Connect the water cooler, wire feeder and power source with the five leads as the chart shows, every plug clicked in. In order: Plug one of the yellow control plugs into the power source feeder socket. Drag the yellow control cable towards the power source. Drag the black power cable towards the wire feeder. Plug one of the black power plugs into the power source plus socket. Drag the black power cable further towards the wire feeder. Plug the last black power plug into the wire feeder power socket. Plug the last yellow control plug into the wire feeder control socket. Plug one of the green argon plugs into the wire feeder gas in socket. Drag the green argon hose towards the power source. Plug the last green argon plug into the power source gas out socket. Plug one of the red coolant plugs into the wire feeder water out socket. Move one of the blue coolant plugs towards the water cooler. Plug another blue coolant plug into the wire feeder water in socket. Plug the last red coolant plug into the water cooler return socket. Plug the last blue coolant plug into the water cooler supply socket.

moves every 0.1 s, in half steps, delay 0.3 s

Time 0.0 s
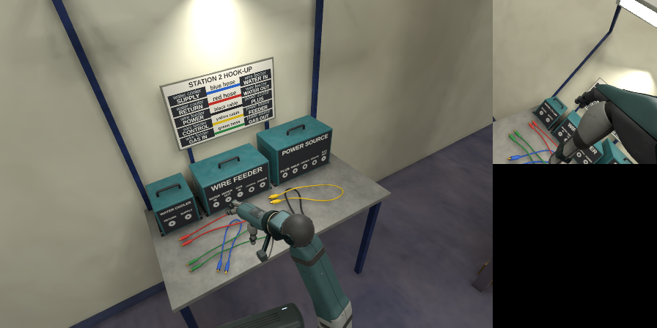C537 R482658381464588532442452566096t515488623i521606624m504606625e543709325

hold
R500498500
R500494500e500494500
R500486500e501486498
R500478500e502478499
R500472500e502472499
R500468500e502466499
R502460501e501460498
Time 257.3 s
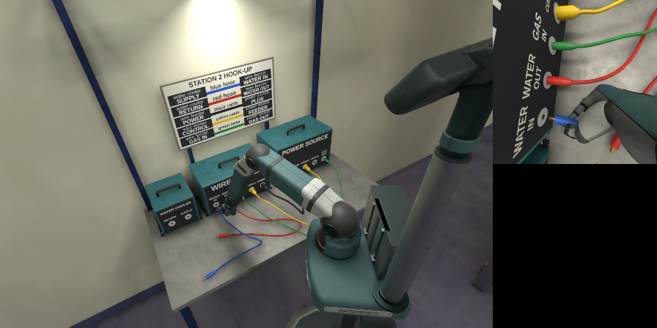C537 R440763498418549530554583513005t519532624i516560626m506545563e499639443

R497496510
R496498512
R495500509
R495500509500500500500
R495500511
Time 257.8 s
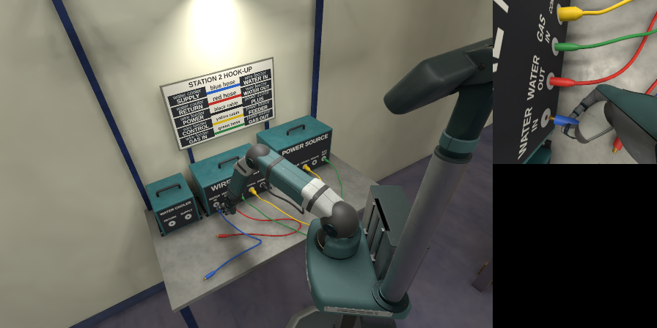C537 R440762500418549530555583514005t519532624i516559626m506545563e500640444

R494500512
R495500509t502518494i502483493
R496498507500500500500t503521493i503479492
Rt504525491i504476490
Rt505528489i505473488
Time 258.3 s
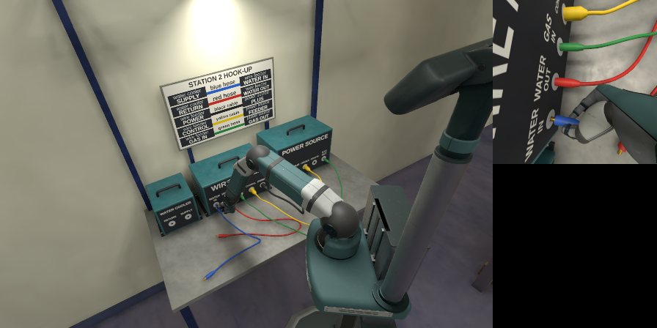C537 R438763502418549530555583514005t517532624i516560626m506545563e500641444

Rt506530487i506469485
Rt505529487i504468484
Rt506532485i506466482
hold
R499500502497500496500
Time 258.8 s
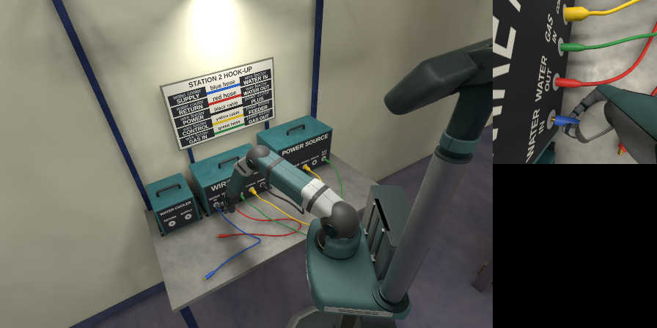C537 R438762503418549530555582514004t517534624i515560626m506545563e500641444

R498494504488498487500
R498490504481498479500
R497492505484498483500
R497496505
R495498509
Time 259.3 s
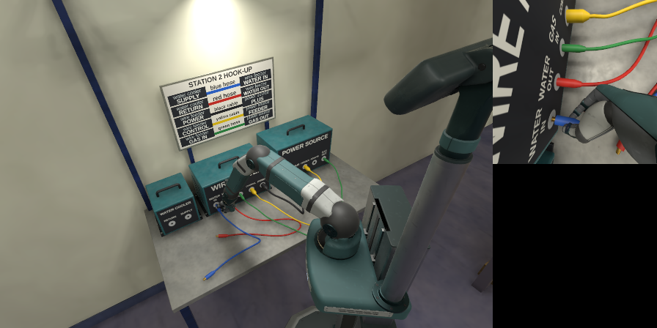C537 R438762503422557526561579509004t517534624i516560626m506545563e500641444

R491498513500502500500
R489498517
R488498519
R488496519
R487496516
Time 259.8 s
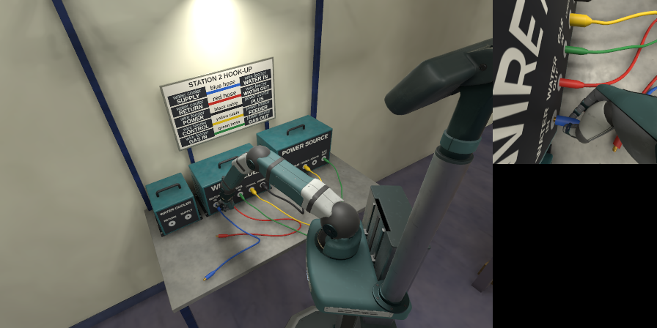C537 R438761504424561523564577507003t516534624i515560626m506545563e500642445

hold
hold
R493498510
R496500507t509531485
R498504504
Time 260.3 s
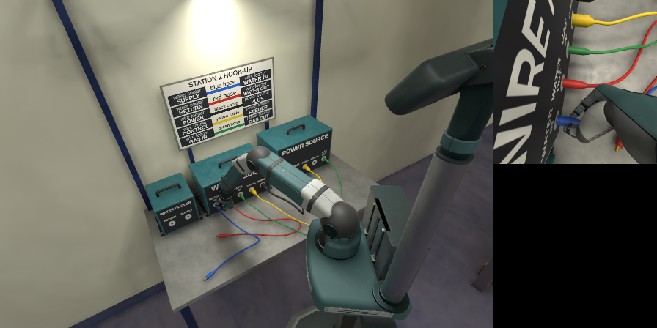C537 R437761505424561523564577506003t516535624i515561626m506545563e500643445

R497504505
R495502511
R491500513
R489500517
R489500517
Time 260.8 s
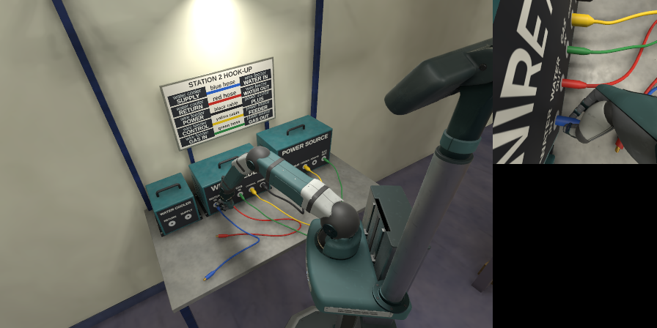C537 R437761505424561524563577507003t516534624i515561626m506545563e500643445

R489498517t504531485
hold
hold
R489500512
hold
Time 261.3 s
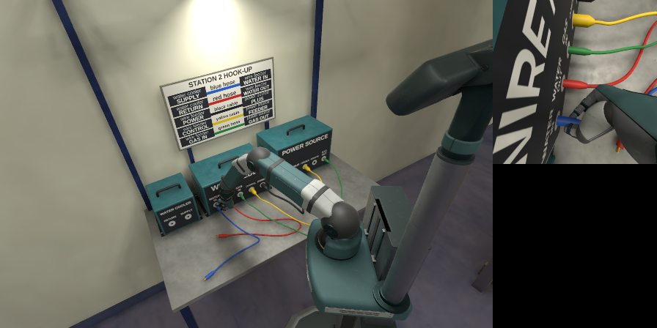C537 R437761506424561523564577507002t512536623i515561626m506545563e500644445

R490500511
R495500504
R500500500
R502500496
R503500495
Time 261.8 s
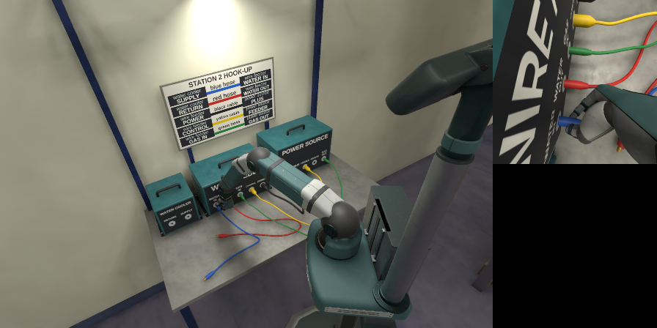C537 R437761506424561524564577506002t512536623i515561626m506545563e500643445

Rt507528488i506467484
Rt507529487i507466483
Rt507531486i507465482
Rt506528487i506468484
Rt505523491i505474489
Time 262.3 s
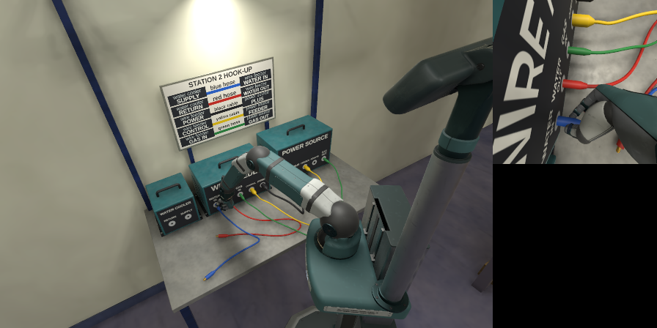C537 R437761505424560524563577507003t514535623i516561626m506545563e500643445

Rt502508498i502491498
Rt500499500i500501500
Rt500497500i500503500
Rt500496499i500505499
Rt501490500i500509499m500499505
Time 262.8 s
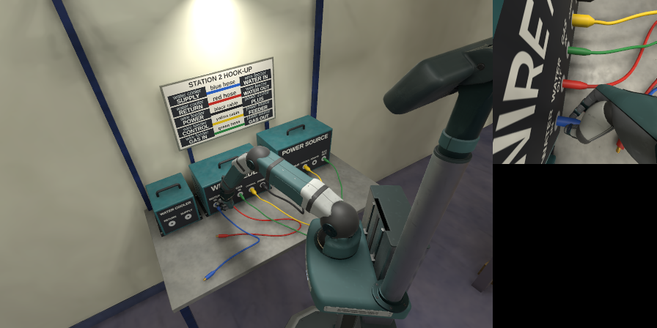C537 R437761505424560524563577507005t514534624i516562626m506545563e500642445

Rm500499504
Rt501494501i499504500m500499509
R503496499m500500506
R514480494500502500500i500499500m500500506
R527462487m500500502
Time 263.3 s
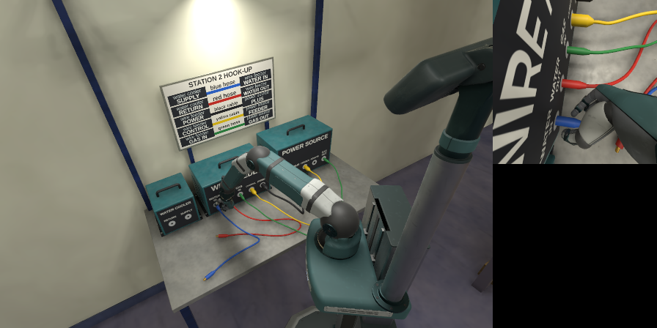C537 R437761505424560524563577507019t515524624i515571625m506544568e500642445

R535444475502498501500m500500502
R535438466504492500500i500499500
R524452470509482500500
R514474482514472498500
R505492491519468498500
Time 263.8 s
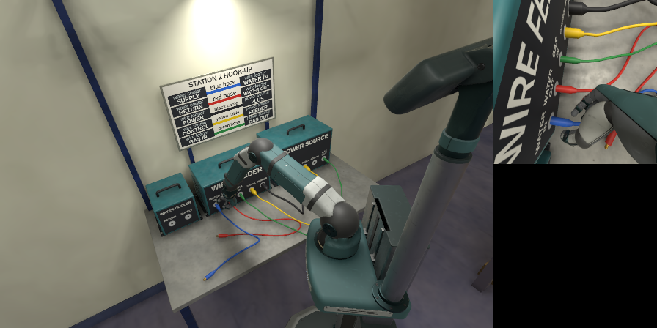C537 R444751500423560524563577509019t515523624i515571625m506543573e504629442

R499500497521466499500
R499504497521466498500
R500506496521468498500
R501506494521470498500
R502504492522470496500
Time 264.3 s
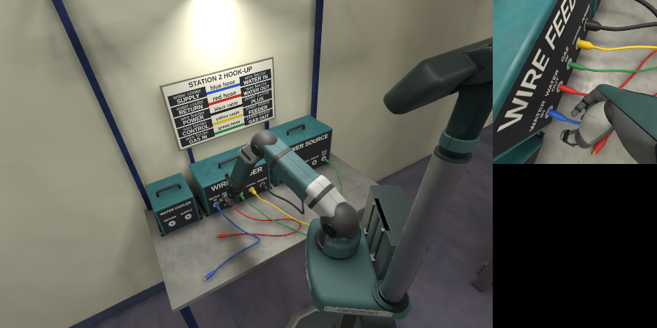C537 R445748497419558511557573538019t515523624i515570625m506543574e506625441

R503504490522468496500
R503504486524470497500
R505504482524470497500
R506504480525470495500
R506504479524470492500
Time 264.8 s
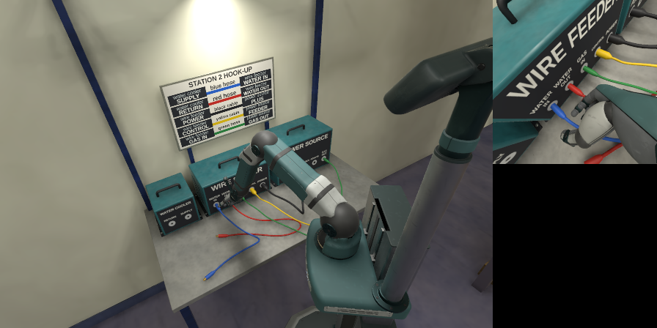C537 R446749495419559500544560566019t515523624i515570625m506543574e506625442

R508504475524472492500
R510502471525472495500
R513504466526472493500
R513504462524472492500
R515504458524474492500
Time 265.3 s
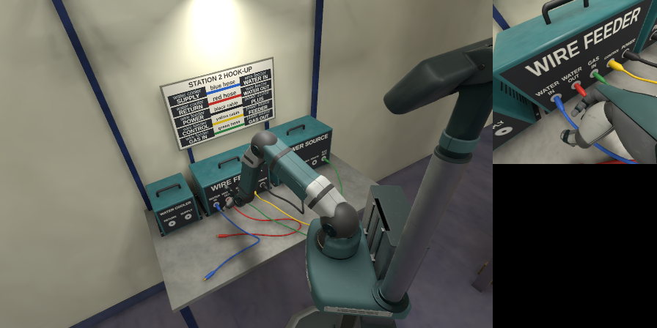C537 R449750489424564493527541587019t515523624i515570625m506543574e505625441

R516504456526474493500
R517504455527472491500
R516506456527474491500
R513514457527474491500
R512536463522480493500
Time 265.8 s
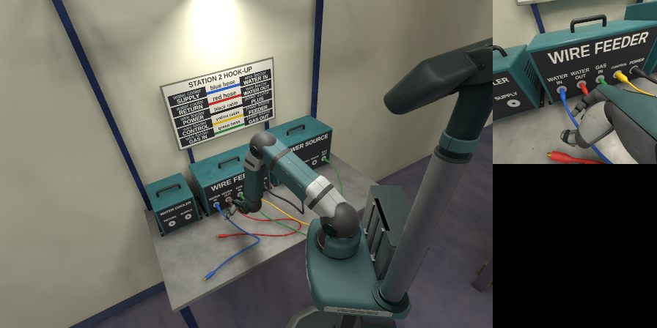C537 R453751478431572491505517598019t515523624i515570625m506543574e504625440

R507554472516486495500
R504542484508492497500
hold
hold
hold
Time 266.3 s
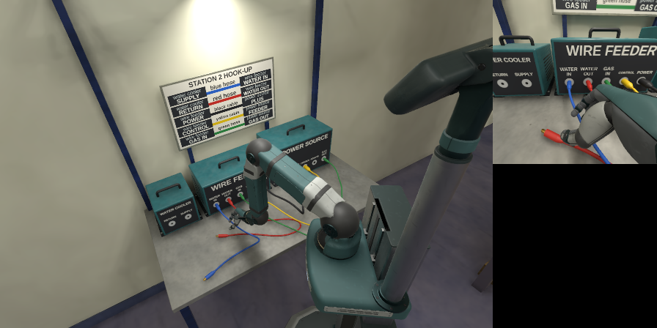C537 R456760470436577493490500599019t515523624i515570625m506543574e500634441

R475504501500496500500t501501500i500499500
R453512500500494500500t501505499i500495499m500500499
R449522499500494500500t501501500i500499500m500500501
R460532500500494500500
R478544500t500499500
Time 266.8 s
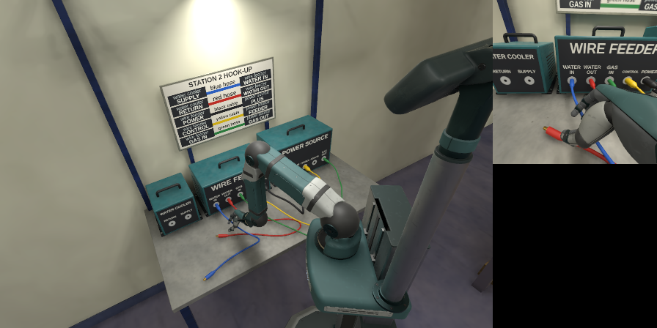C537 R452761470436577492487500599017t515524624i515569625m506543574e498636440

R493554501
R500552500
R500544500
R502536501
R502530501
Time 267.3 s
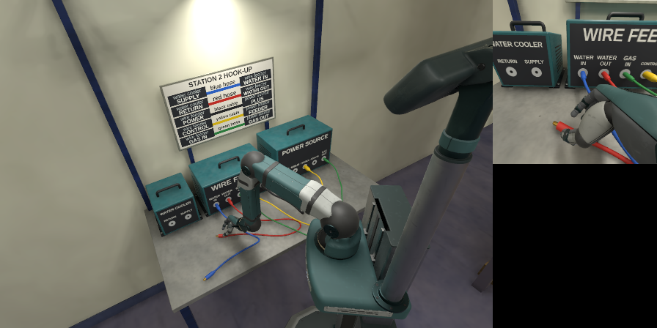C537 R446773470437577490484500599016t516525624i516569625m506543574e494647441

R502518501
hold
R501508498t498500501
Ri499501500
Rt498504500i499496500
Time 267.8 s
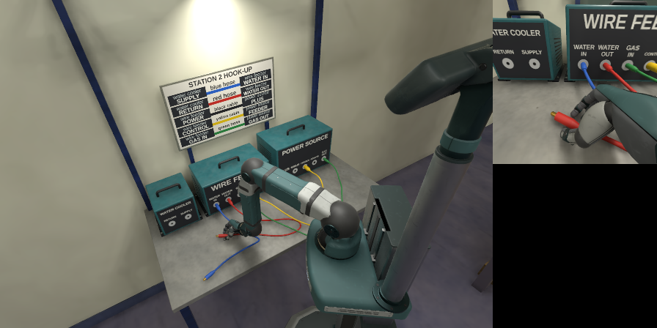C537 R446778470436576490485499599016t517525624i516568625m506543574e494653441

R500508500t498504500
Rt498505500
Rt498505500i500494500
Rt498505500i500494500
Rt498505500i500493500
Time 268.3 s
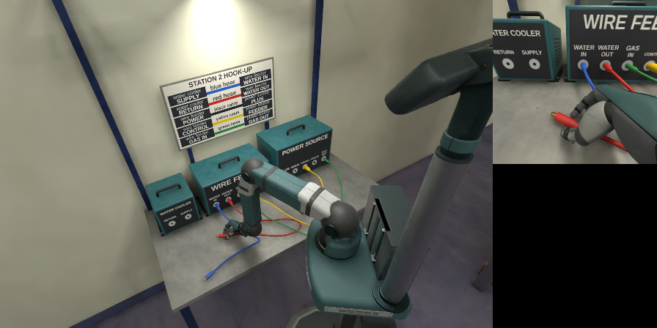C537 R446778470436576491485499599012t517528625i516567626m506543575e494653441

Rt498505499i500491499
Rt498506499i500491499
Rt498502499i500494498
Rt500515495i502482494m500500498
Rt502527489i505470487m500500497
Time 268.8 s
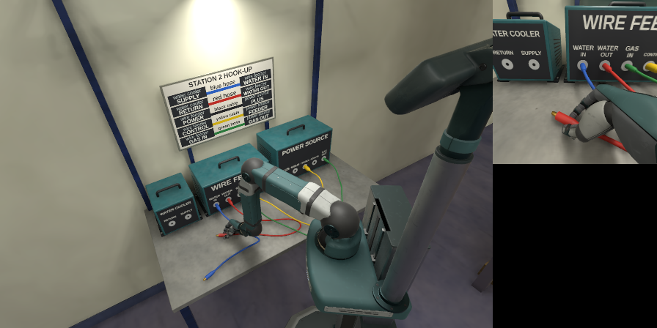C537 R446778471436576491485499599005t517533625i516563627m506543575e494653442

Rt503536483i507464481m500500497
Rm500500497
Rm500500497
R500504496m500500497
R500488496m500500497
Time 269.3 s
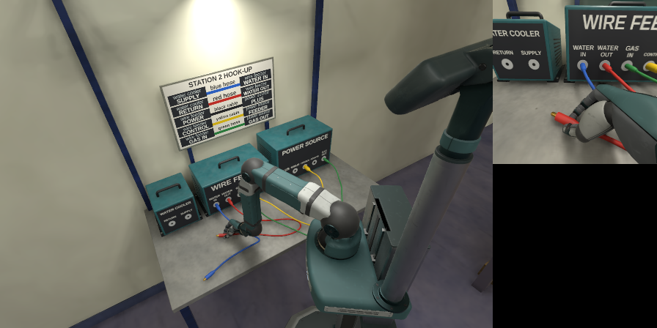C537 R446778471436576491485499599003t517534624i516560626m506543571e494653442

R502466496
R507436499t502532486i506467484m500500497
R514420498500502500500t502525490i505474489m500500497
R516416499t501518494i503480493m500500497
R513422500500502500500t502522492i504477491m500500497
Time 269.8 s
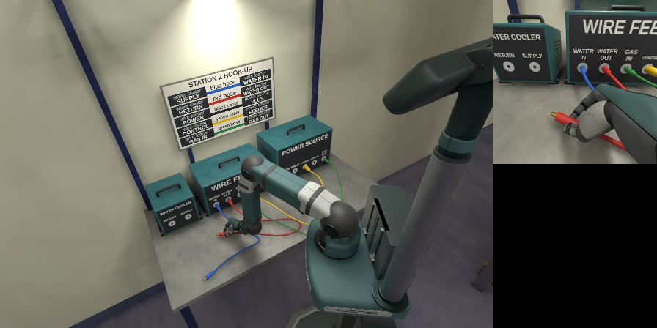C537 R447771470437577491485500599003t516534624i516560626m507544567e495646441

R507450499t502526490i505473488m500501498
R503480499t503529487i506470486m500501498
Rt503532486i506468484
Rt504535483i507465481
hold
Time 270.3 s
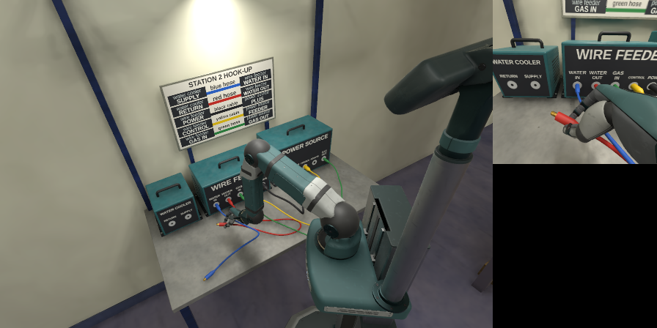C537 R450756470436577492486500599004t515534625i516560626m507545563e499631439

hold
R464486491488502505500
R430474480479504510500
R410476474476506512500
R409486471476506512500
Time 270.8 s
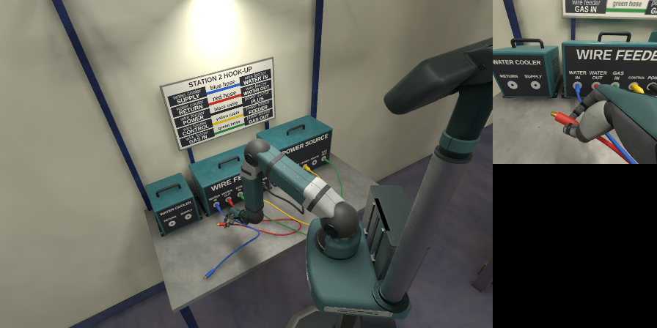C537 R448755469435576490487502599003t515534624i515560626m507545562e498630438

R408494473474508511500
R408500473475508510500
R409504471473508509500
R407504471473510509500
R409502471473512509500
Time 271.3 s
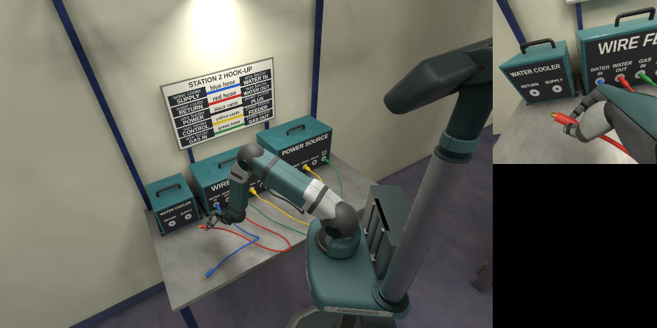C537 R424751462427565478492523597003t515534624i515560626m507545562e492630429

R409504471474512507500
R411504472474512507500
R415504477474516507500
R435506487474520507500
R456506498473522504500
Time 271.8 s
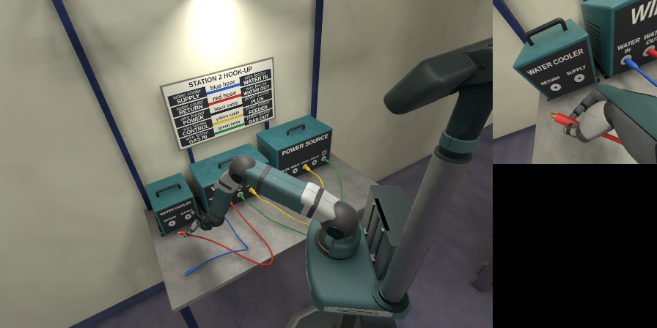C537 R399752454420554472499546589003t514534624i516560626m507545562e484638422

R476506508475526505500
R488506514475526505500t507532486i506468484
R497508519476528503500t508525490i505474489m500501499
R502508521476528503500t507517494i503482493
R504508522478528504500
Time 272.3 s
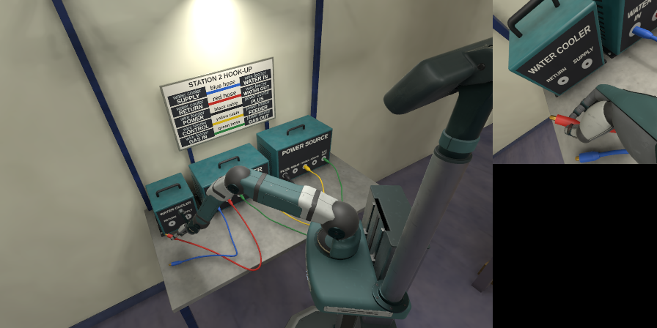C537 R388754454413543478514566574003t512535624i516560626m507545562e481645420

R502508521478528504500
R500510522478530504500m500499501
R499514524478530504500
R496518529479530502500t506521493i503478492
R492522534479530502500t506524491i504475489
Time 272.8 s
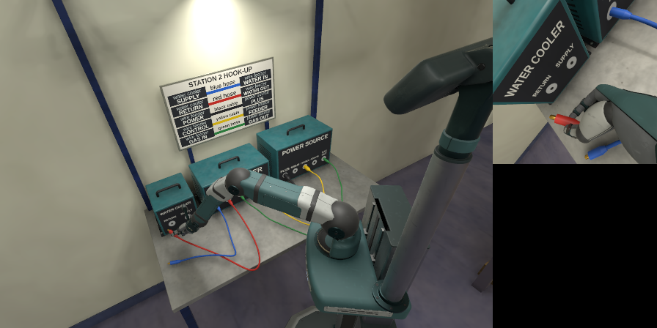C537 R388756459407537493528580553004t514534624i516561626m507546562e481648421

R486526536480528503500t507527489i505472487
R484526532483524503500t507530487i506469485
R489518521490516502500t507533484i507466483
Rt507535483i507465482
hold
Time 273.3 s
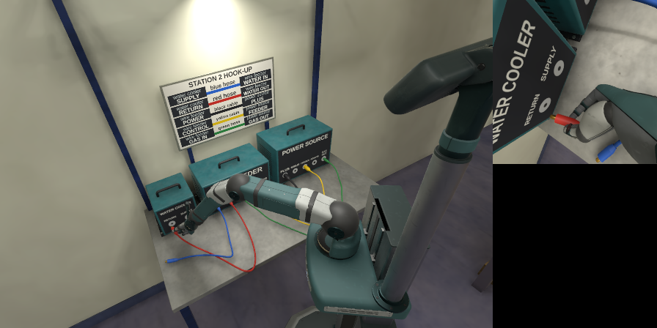C537 R385762468407535510536588530003t515534624i515560626m507545562e481658423

Ri507465482
hold
hold
hold
hold
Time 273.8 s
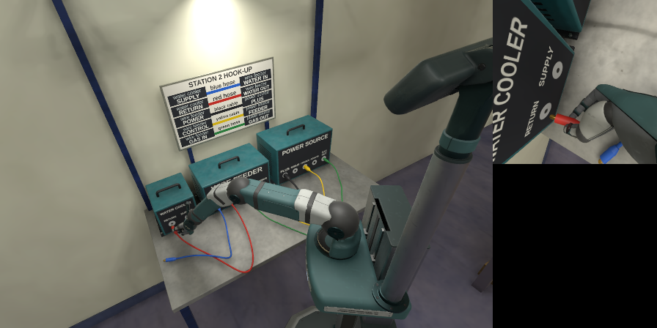C537 R385763469407535512536589527003t515535624i516560626m507545562e481660423

hold
hold
R498498504494508499500
R495498506487514498500
R494496508485518499500
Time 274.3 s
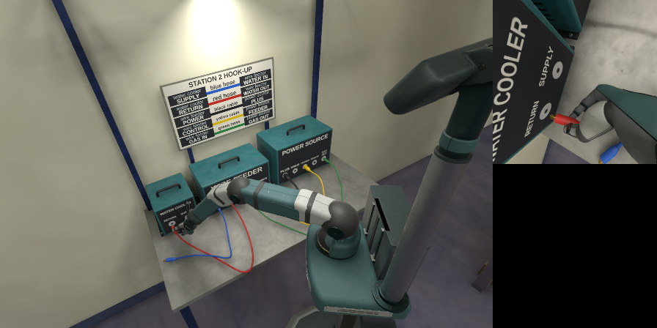C537 R385762469407535511536589527003t515535624i516560626m507545562e481660423

R495498506487516500500
R496498503491510500500
hold
Rt508534484
R500500500500500500500
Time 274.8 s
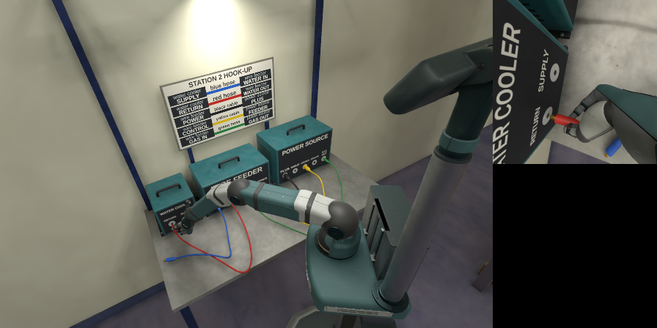C537 R384762471409537519540591513003t515535624i516560626m507545562e481662423

hold
hold
hold
hold
hold
